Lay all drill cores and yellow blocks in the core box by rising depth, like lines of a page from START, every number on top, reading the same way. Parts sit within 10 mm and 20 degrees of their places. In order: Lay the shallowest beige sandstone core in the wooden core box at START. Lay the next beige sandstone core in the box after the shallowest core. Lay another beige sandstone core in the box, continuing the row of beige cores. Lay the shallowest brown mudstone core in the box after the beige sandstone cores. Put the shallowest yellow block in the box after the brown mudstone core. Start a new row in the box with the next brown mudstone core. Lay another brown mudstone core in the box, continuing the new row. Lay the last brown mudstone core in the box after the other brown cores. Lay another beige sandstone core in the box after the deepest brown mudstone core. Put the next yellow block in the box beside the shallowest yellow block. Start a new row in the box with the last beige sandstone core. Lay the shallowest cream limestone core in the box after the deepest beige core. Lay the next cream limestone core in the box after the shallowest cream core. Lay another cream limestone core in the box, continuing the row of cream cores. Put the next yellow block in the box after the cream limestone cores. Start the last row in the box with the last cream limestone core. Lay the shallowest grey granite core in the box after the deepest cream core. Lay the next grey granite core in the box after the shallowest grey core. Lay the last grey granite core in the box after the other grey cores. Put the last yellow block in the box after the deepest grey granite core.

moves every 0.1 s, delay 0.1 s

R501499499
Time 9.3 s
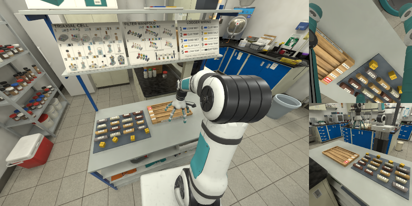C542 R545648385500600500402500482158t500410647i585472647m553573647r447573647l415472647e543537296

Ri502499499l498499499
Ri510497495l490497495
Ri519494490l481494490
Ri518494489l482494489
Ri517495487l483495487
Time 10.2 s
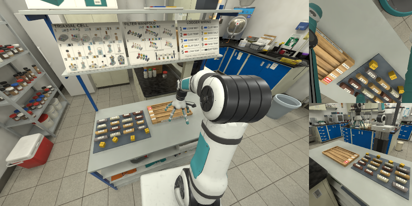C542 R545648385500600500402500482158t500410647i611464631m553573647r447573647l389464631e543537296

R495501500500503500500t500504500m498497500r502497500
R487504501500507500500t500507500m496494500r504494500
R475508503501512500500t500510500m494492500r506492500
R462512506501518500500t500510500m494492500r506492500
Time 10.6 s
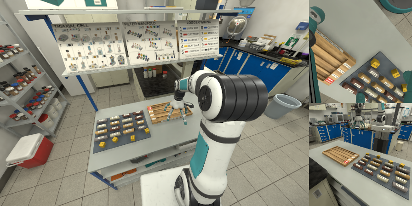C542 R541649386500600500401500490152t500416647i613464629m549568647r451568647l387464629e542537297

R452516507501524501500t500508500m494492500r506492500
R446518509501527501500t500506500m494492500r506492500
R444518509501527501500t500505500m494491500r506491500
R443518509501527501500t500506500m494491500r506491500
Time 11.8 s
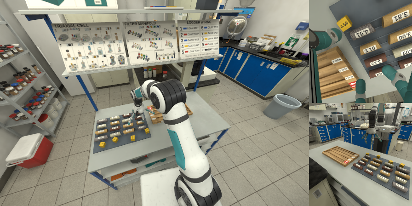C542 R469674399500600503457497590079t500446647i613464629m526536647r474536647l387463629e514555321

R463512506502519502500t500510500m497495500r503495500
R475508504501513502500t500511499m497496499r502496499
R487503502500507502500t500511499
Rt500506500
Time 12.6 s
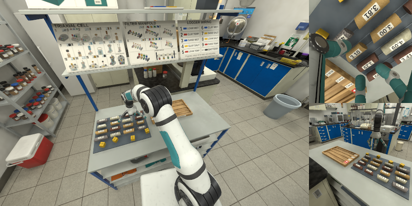C542 R453679402499600505482495598051t500465646i613464629m519527646r480527646l387464629e504565326

Rt500504499i498501502m499498499r502498499l502501502 B501500501
Rt500497501i501500499m502503501r498503501l499500499 B508498507
Rt500498501i502499498l498499498 B519494516
Rm502503501 B529491525
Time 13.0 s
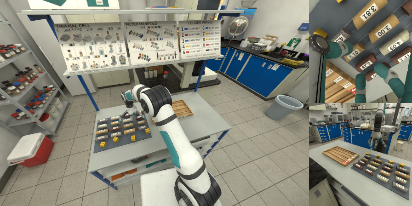C542 R453679403499600505482495598048t500467645i610465632m519525646r481526646l390464632e504565327

B534490530
B534490531
B529492526
B519495518
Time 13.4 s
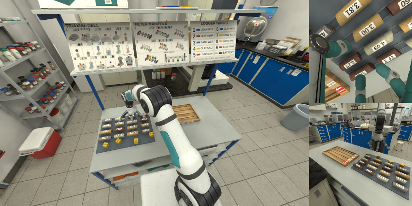C543 R453680402499600504482495598052t500465646i613463629m520527646r480527646l387463629e504565324

B508498508
hold
hold
hold
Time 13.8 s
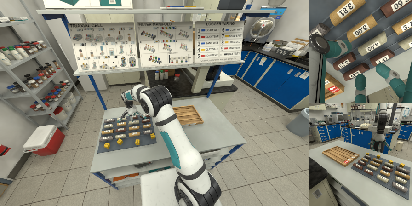C542 R453679401499600505482495598052t500465646i613463629m520527646r480527646l387463629e504564326

hold
hold
hold
hold
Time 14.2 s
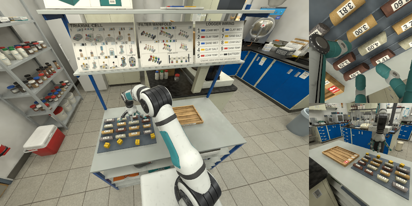C542 R453679402499600505482495598052t500465646i613463629m520527646r480527646l387463629e504565326

R501499499
R501503499e499506501
R501511499e499513501
R502518499e499519501
R502522499e499523502
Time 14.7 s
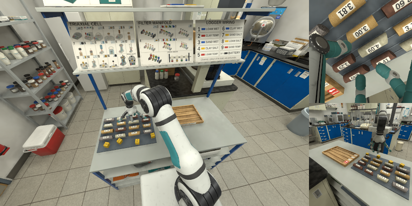C542 R453680402499600505482495598052t500465646i613463629m520527646r480527646l387463629e504564326

R501523499e499524502
R501522499e499523502
R501519499e499521501
R502518499e499521501
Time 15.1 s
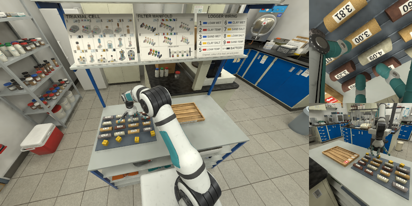C542 R453681402499600505482495598052t500465646i613463629m520527646r480527646l387463629e504564327

R501518500e499521501
R501517500e499521501
R501517499e500520500
R501518499e500521500
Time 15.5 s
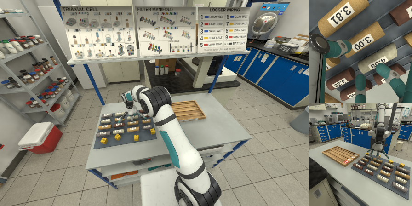C542 R453681402499600505482495598052t500465646i613463629m520527646r480527646l387463629e503564327

R501516499e500520500
R501509499e501515499
hold
hold
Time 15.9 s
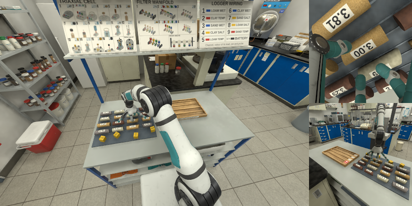C542 R453679402499600505482495598052t500465646i613463629m520527646r480527646l387463629e504564326

hold
hold
hold
R503508501
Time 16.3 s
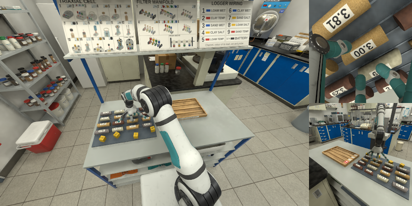C542 R453679402499600505482495598052t500465646i613463629m520527646r480527646l387463629e504565326

R504517503500501500500
R504522504
R503523503t500501500m499499500
R502521501501500500500i499500500r500499500
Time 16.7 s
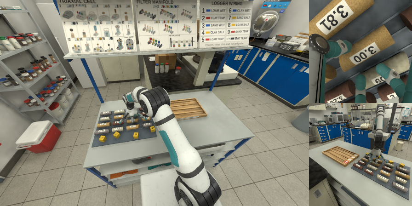C542 R454687403499600504483496598052t500465646i613463629m520527646r480527646l387463629e503568329

R501516500t500507498i498501502m496495498r504495498l502501502
R500508499t500499500i500500499m500500501r500501500l501500500
R501502499t500505499i501500499m497496499r502497499l501500501
Rt500498501i504499496m501502501r498502501l499500499
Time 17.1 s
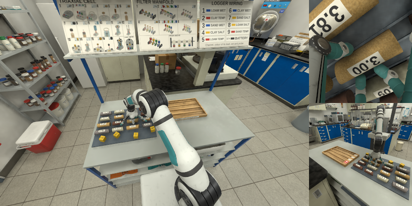C542 R454693404499600505483495598047t500468646i610464632m518525646r482525645l389464630e501572331

Rt500499501i503499497m500499500r499501501l499500499
Rt500501501m498497500r501498501
Rt500504501i503499497
Rm497497500r502497500
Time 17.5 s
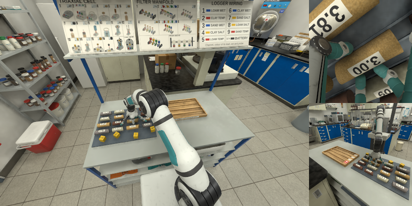C542 R454693404499600505483495598044t500469646i610464632m517523646r482525646l390464632e501572331

Rt500505500m498497500r503496500
Rt500500499m499499500
Rm501501500r503496500
Rt500507497m498496498r502497498
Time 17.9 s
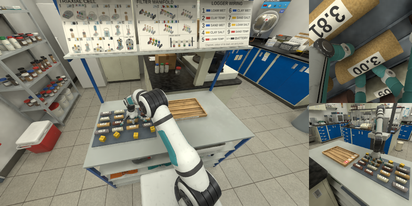C542 R454693404499600505483495598039t500471647i610464632m516522647r484522647l391465633e501572331

Rt500517493i500500499m493489495r506491495l499500499
Rt500525488i497501502m488484490r510485490l502501502
Rt500525487i495502504m488482489r511482489l504501504
Ri495501504l505501504
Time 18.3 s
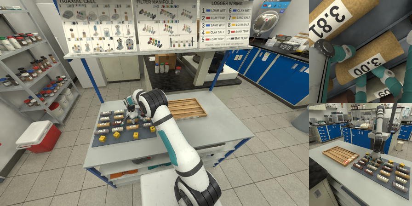C542 R454693404499600505483495598035t500475646i605466636m513522646r486521646l393465635e501572331

Rt500523487i497501502m490481489l505501504
Rl505502503
Ri499500500l503501502
Ri497501502l503501502
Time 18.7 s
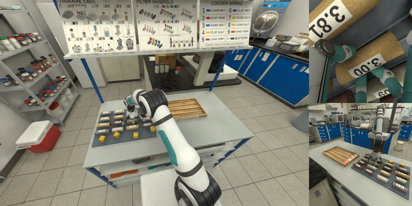C542 R454693404499600505483495598034t500475646i600467639m513521646r486521646l400467640e501572331

Ri495502503m491481489l505502503
R501498499
R502497499
Ri496501502m491480489r509481489l503501502
hold
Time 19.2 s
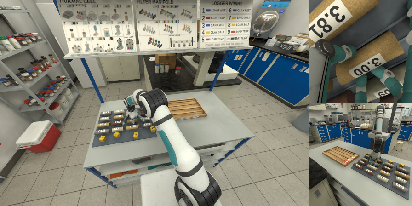C542 R454693404499600505483495598034t500475646i596469642m513521646r486521646l405469642e502572331

R501498499
Ri497501501r508481489l501500500
R501494498
R501486498t500523488i497501501m492480489
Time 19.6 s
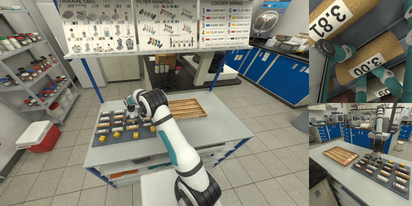C542 R454693404499600505483495598034t500475646i591470644m513521646r486521646l407470644e502571331

R502474498l502501501
R503459499
R512457505
R529469516
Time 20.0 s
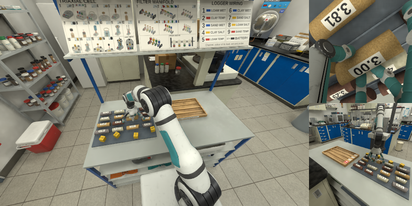C542 R455680404499600506482494598034t500474647i589471645m514520646r487520645l409471644e504566328

R543485526t500524486r507481490l502500500
R549494532
R551499532
R551501531500501500500
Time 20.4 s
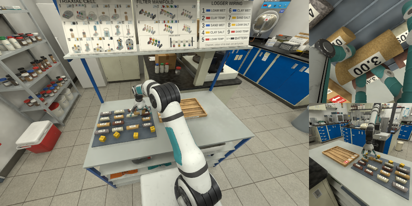C542 R474674415499600505483495598034t500474646i589471645m514520646r486520645l411471645e512563330

R551500532
R551500532
R551500532
R550500531t500524487m493480489r506481491
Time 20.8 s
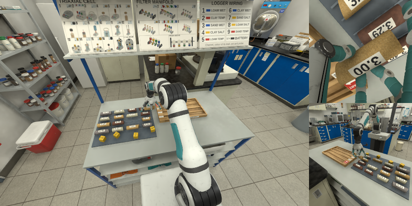C542 R496675430499600505483495598034t500474646i589471645m514520646r486520645l411471645e521568337

R550500532
R551500532
R551501532
R551500532
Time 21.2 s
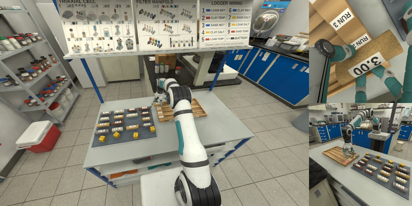C542 R518676444499600505483495598034t500474646i589471645m514520646r486520646l411471645e531576345

R548501530
R544502527
R536504522
R525504514m493479489r505481490
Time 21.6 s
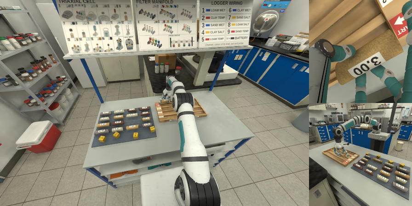C543 R538678457499600505483495599034t500474646i589471645m514520646r486520646l411471645e540592353

R514502507
R506499502
hold
hold
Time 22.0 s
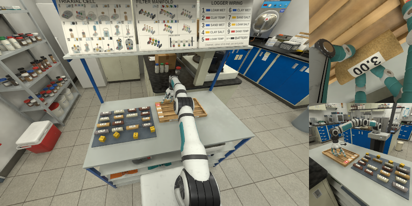C543 R544679460499600505483495598034t500474647i589471645m514520646r486520645l411471645e543601356

hold
R500498499500501500500
R499499499m495480489
hold
hold
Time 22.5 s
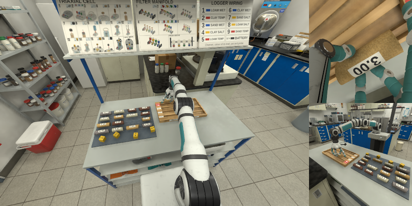C543 R543679461499600505484495599034t500474647i589471645m514520645r486520645l411471645e543602356

hold
R500504498501500500500
R500511497
R500516497501500501500r504481491
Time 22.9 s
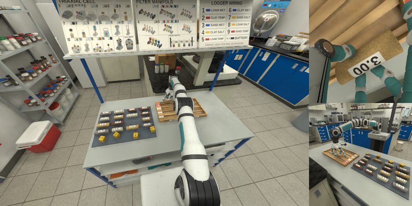C543 R543680460499600505484495599034t500474647i589471645m514520645r486520645l411471645e543601356

R500518498
R500517499501500500500
R500515499
R500510498
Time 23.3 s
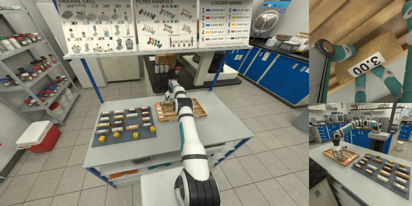C543 R543688460499600507484493599034t500474647i589471645m514520645r486520645l411471645e543603356

R500505498
R501501498
Rt500525486m496479490r504481491
hold
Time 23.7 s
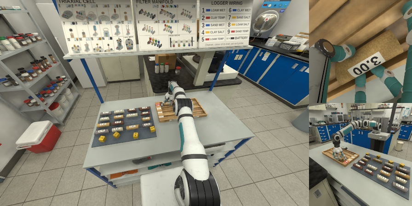C542 R543692460499600507484493599034t500474647i589471645m514520645r486520645l411471645e543604357

R500500499
hold
hold
Rt500519490m497484492r503486493
Rt500507497m499494498r501495498
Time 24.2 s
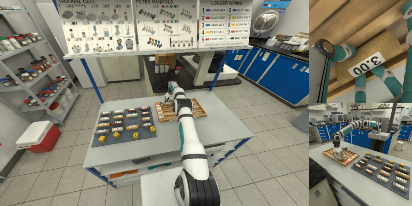C542 R543692460499600507484493599034t500474647i589471645m514520646r486520645l411471645e543605357

Rt500499500m501500500r499500500
R501499498r499500500
R501498498t500499500m501500500r499500500
R501496499t500499500m501500499
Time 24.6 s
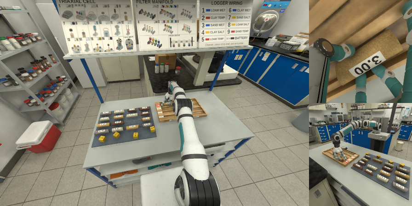C542 R543692460499600506484493599038t500472647i589471645m515522646r485522646l411471645e543604357

R500488499t500497500i502500499m502502499r498502499l498500499
R499479498500498500500t500495500m503503500r497503500
R495469494500491499500t500496500i509497496l491497496
R489466489499483499500t500499500i515495491l488496493
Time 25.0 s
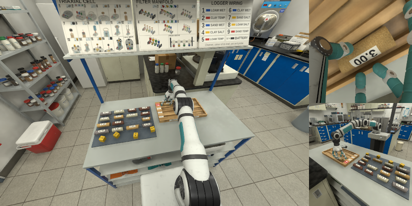C543 R542686460499600506481493598044t500468647i591471644m517524646r483524646l409471644e543602356

R481476482499472498500t500498500i515495490m503503501r497503501l485495490
R475491477498462498500i512496491r498503501l488496491
R472498475497458498500i509497493l491497493
R472500475497457498500i506498495l494498496
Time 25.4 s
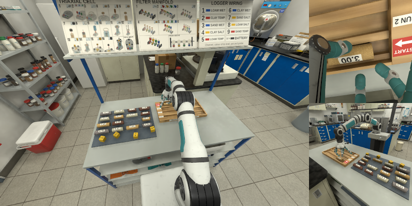C542 R533678452499600504438496579051t500466647i608465633m520527647r480527647l393465634e539588352

R472500474497457499500l496499497
R472500474497457499500
R472500475497457500500l499500499
R472500475497457500500
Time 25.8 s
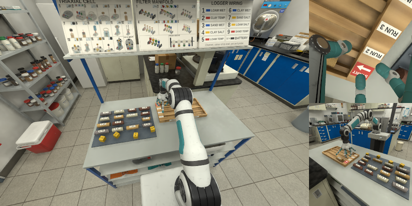C542 R520678441500600500403501524052t500466647i612464630m520527647r480527647l388464630e533579347

R473500475497458501500i501499498
R473500475496458501500
R473500475496457502500i502499498
R472501474496457502500i502499498
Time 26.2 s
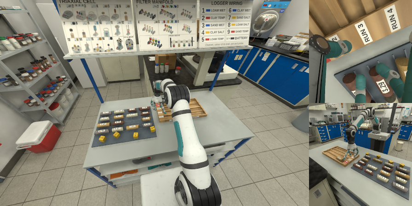C542 R508679430501600495409499459052t500466647i610464632m520527647r480527647l388464629e527574343

R472500475497457503500
R473500475497457503500i503499497
R474500475496458504500
R473501476496459504500
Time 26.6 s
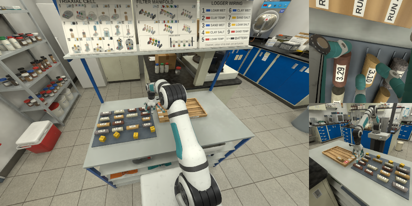C542 R495679419502600491453493412052t500466647i611464631m520527647r480527647l388464629e522570339

R475504477496461504500
R479505480497466504500i502500498
R485504485498476503500
R491502490498484502500
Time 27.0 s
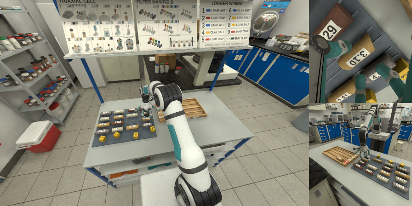C542 R485681410503599487507487401052t500466647i611464630m520527647r480527647l388464629e516568336

R497501495499492502500
Ri503499497
hold
hold
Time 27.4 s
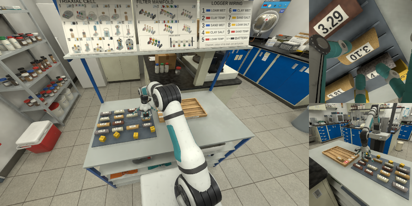C542 R483682408502599486517486403052t500466647i611464631m520527647r480527647l388464629e515568336

hold
hold
R502499500
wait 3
R501504499
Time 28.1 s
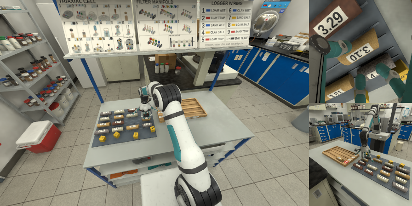C542 R483682409502599486517486402052t500466647i612464630m520527647r480527647l388464629e515568336

R500511498500501500500
R501516497
R501518497t500501500i501500499m499499500r500499500
R502516497t500502500i502499498
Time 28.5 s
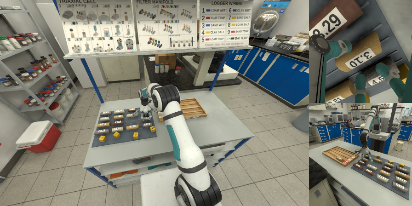C542 R483688408502599486516486402052t500466647i612464630m520527647r480527647l388464629e515570337

R502512497
R501506498i502499498
R501501499
hold
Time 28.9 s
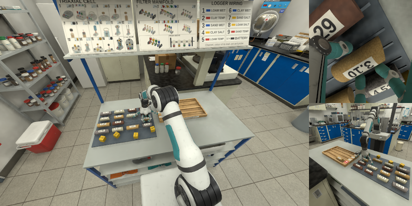C542 R483693408502599486516486402049t500467647i613463629m519526647r480526647l388464629e514573338

Rt500502500m498498500r502499500
Rt500505500i499500500m497496500r503496500
Rt500505500m497495500r503496500
Rt500505500m497495500r503496500
Rt500506500m496495500r503496500
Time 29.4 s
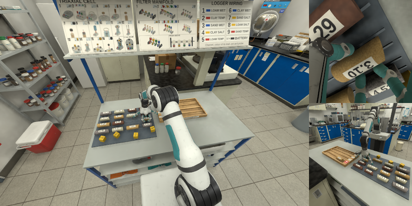C542 R483693408502599486516486402041t500472647i612463630m517523647r483524647l388464629e514573338

Rt500500499i501500500m499499500r503495500
Rt500509495i500500501m495493495r505493496l502500502
Rt500519490i496502504m490486491r509487492l506502505
Rt500526486i494502505m487481488r512483488
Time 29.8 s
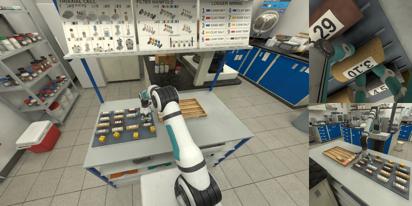C542 R483692408502599486516486402037t500473647i613463628m515521647r485521647l388464630e514573338

Rt500525486i494502505m489482490l506502505
Ri494502505m491482490r509483490l506502505
Ri494502505l506502505
Ri494502505r508483490l506502504
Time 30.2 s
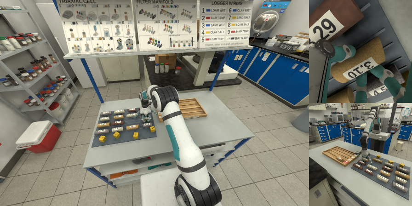C542 R483693407502599486516486402033t500474646i606465635m513520646r487520646l395466636e514573338

R501497499i494502504m492481489l506502504
R501489500i494502504r507482490l506502504
R501478502l506502504
R502464505501502500500i495502503m492481490l504501502
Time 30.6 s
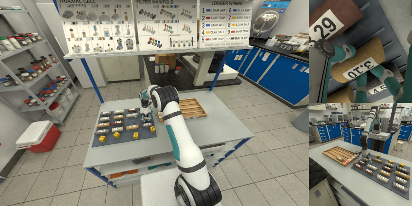C542 R483691407502599486516486402033t500474646i599468640m513520646r487520645l402468641e514572338

R506456509501506499500
R520464517502520498500
R534480524503536496500i497501501m493480490r506482491l502501501
R542493526504543496500
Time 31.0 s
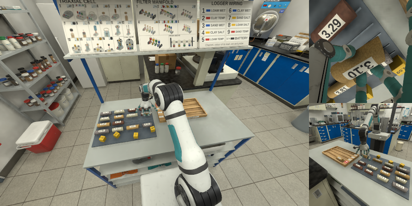C542 R487675413502599488501488401033t500474646i594470643m513520646r487520645l407470643e518566335

R543499526505544497500i497501501m494480489l503501501
R543500525505544497500i497501501r505481490
R542500525504544497500l502501501
R542500525504544498500
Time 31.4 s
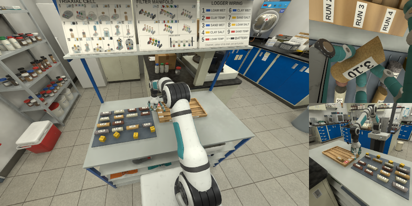C542 R505674424501600493439495421033t500474646i590471644m513520646r487520645l410471645e526568339

R543500526504544499500
R543500525504544500500m495480490l501500500
R543500525505544500500
R543501525504544500500
